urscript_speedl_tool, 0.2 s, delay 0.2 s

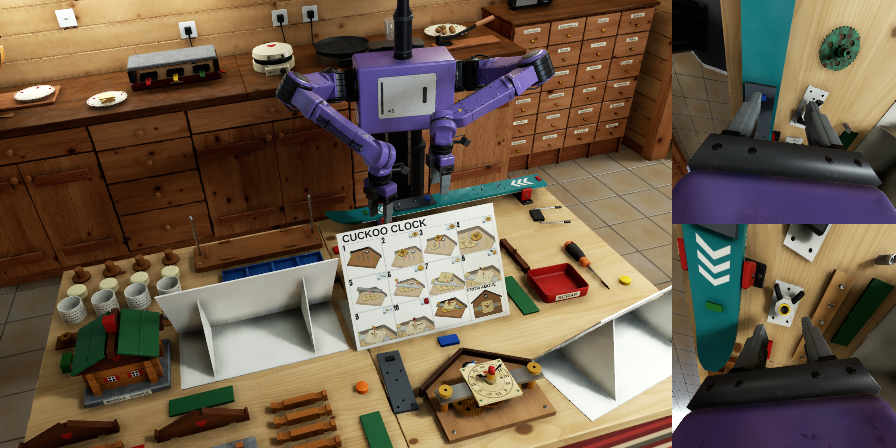R 75 968 1433, 0 100 0, 67 0 -74, 48. L 272 945 1556, 0 100 0, 25 0 -97, 61. Base. Camera 1078, -4 57 82, 100 6 0

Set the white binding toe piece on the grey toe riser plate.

speedl(in_tool([0.002, 0.000, 0.042, 0.01, 0.00, 0.35]), a=5) # right
rq_move(123) # right
speedl(in_tool([0.001, -0.002, -0.002, 0.00, 0.00, 0.00]), a=5) # left
rq_move(88) # left
set_base([0.000, 0.000, 0.00])
